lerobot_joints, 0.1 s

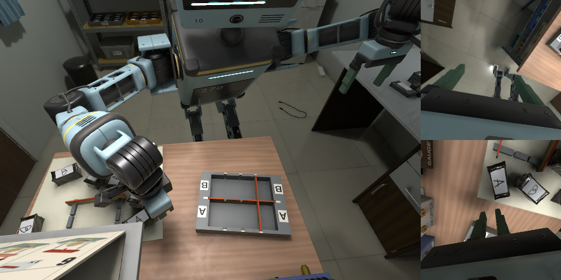R joints 133 51 -84 88 -86 102 -73, 574 -331 91, 0 0 -100, -94 -35 0, 20. L joints 160 54 -88 103 -62 113 -125, 449 294 248, 0 0 -100, 0 -100 0, 110. Torso joints 265. Base. Camera 810 -266 595, -63 19 -76, 29 96 0
{"right_j1.pos": 133.0, "right_j2.pos": 50.8, "right_j3.pos": -84.1, "right_j4.pos": 87.9, "right_j5.pos": -85.5, "right_j6.pos": 101.7, "right_j7.pos": -72.7, "right_grip.pos": 18, "left_j1.pos": 159.6, "left_j2.pos": 54.5, "left_j3.pos": -88.4, "left_j4.pos": 103.4, "left_j5.pos": -62.4, "left_j6.pos": 112.9, "left_j7.pos": -125.1, "left_grip.pos": 100, "t1.pos": 265.5, "forward.pos": 0.0, "left.pos": 0.0, "turn_left.pos": 0.0}

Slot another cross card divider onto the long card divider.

{"right_j1.pos": 133.6, "right_j2.pos": 55.2, "right_j3.pos": -84.9, "right_j4.pos": 85.8, "right_j5.pos": -86.3, "right_j6.pos": 102.1, "right_j7.pos": -70.6, "right_grip.pos": 18, "left_j1.pos": 159.8, "left_j2.pos": 54.4, "left_j3.pos": -88.3, "left_j4.pos": 103.3, "left_j5.pos": -62.3, "left_j6.pos": 113.1, "left_j7.pos": -125.0, "left_grip.pos": 100, "t1.pos": 264.5, "forward.pos": -0.1, "left.pos": -0.2, "turn_left.pos": 0.0}
